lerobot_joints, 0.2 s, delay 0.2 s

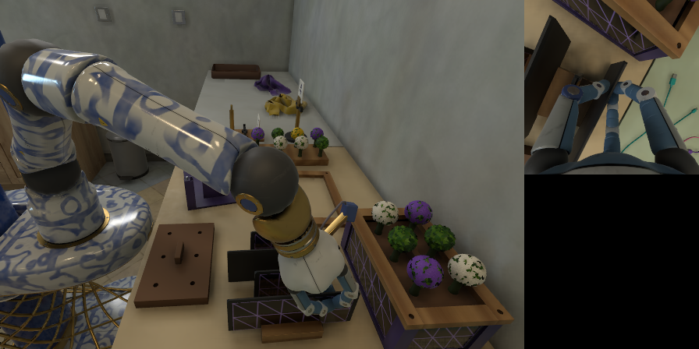R joints 51 39 25 72 0 49 54, 616 -326 882, 46 0 -89, 2 -100 0, 0, tips 0 -11 146, 5 5 145, -5 5 145. Torso joints 368. Base. Camera 469 -571 1269, 10 84 -54, 99 -9 4
{"j1.pos": 51.2, "j2.pos": 38.8, "j3.pos": 24.6, "j4.pos": 72.2, "j5.pos": 0.2, "j6.pos": 48.7, "j7.pos": 54.3, "grip.pos": 0, "thumb_x.pos": 0.0, "thumb_y.pos": -10.6, "thumb_z.pos": 145.7, "index_x.pos": 5.0, "index_y.pos": 5.1, "index_z.pos": 145.0, "middle_x.pos": -4.8, "middle_y.pos": 4.9, "middle_z.pos": 144.9, "t1.pos": 367.8, "forward.pos": 0.0, "left.pos": 0.0, "turn_left.pos": 0.0}

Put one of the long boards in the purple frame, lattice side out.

{"j1.pos": 50.5, "j2.pos": 35.5, "j3.pos": 24.9, "j4.pos": 66.6, "j5.pos": 1.2, "j6.pos": 57.5, "j7.pos": 54.3, "grip.pos": 23, "thumb_x.pos": 0.0, "thumb_y.pos": 16.8, "thumb_z.pos": 126.5, "index_x.pos": -24.8, "index_y.pos": -14.2, "index_z.pos": 116.1, "middle_x.pos": 25.1, "middle_y.pos": -14.3, "middle_z.pos": 115.9, "t1.pos": 367.9, "forward.pos": 0.2, "left.pos": 0.0, "turn_left.pos": 0.0}
